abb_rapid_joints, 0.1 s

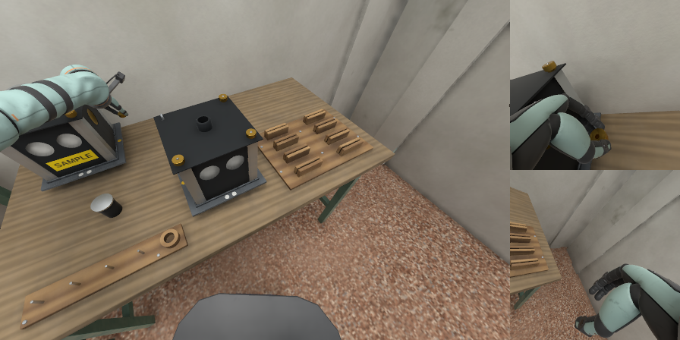R joints 74 110 -35 118 121 -111 103, 442 -417 1122, 0 0 -100, 82 -57 0, 36, tips 12 15 104, 17 64 105, 4 64 105. L joints 87 65 -86 52 83 -59 110, 716 496 907, 34 -16 -93, -42 -91 0, 15, tips 13 -24 104, 18 -51 105, 3 -54 105. Torso joints 190. Base. Head 2 42. Camera 176 3 1300, 60 2 -80, 3 -100 -1
T_ROB_R: MoveAbsJ [73.7,109.7,-34.7,117.9,120.9,-111.1,103.4], vmax, fine, tool0;
T_ROB_R: g_MoveTo 35.8;
T_ROB_R: Set_thumb [12.5,15.3,104.3];
T_ROB_R: Set_index [17.4,63.7,105.4];
T_ROB_R: Set_middle [3.8,63.8,105.3];
T_ROB_L: MoveAbsJ [87.2,65.2,-86.3,52.3,82.8,-58.7,109.9], vmax, fine, tool0;
T_ROB_L: g_MoveTo 15.1;
T_ROB_L: Set_thumb [12.7,-24.5,103.8];
T_ROB_L: Set_index [18.2,-50.5,105.1];
T_ROB_L: Set_middle [3.0,-53.8,105.0];
Set_torso [189.6];
Set_base [0.0,0.0,0.0];
Set_head [1.9,41.8];

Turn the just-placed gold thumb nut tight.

T_ROB_R: MoveAbsJ [73.5,109.7,-34.8,118.0,120.8,-110.9,103.4], vmax, fine, tool0;
T_ROB_R: g_MoveTo 35.7;
T_ROB_R: Set_thumb [12.0,14.6,104.4];
T_ROB_R: Set_index [17.4,63.9,105.4];
T_ROB_L: MoveAbsJ [91.8,67.3,-84.1,52.9,86.9,-65.4,107.3], vmax, fine, tool0;
T_ROB_L: g_MoveTo 0.5;
T_ROB_L: Set_thumb [14.6,-40.3,98.5];
T_ROB_L: Set_index [16.6,-40.2,101.4];
T_ROB_L: Set_middle [3.4,-47.9,102.7];
Set_base [-0.1,-0.1,0.0];
Set_head [2.0,41.8];
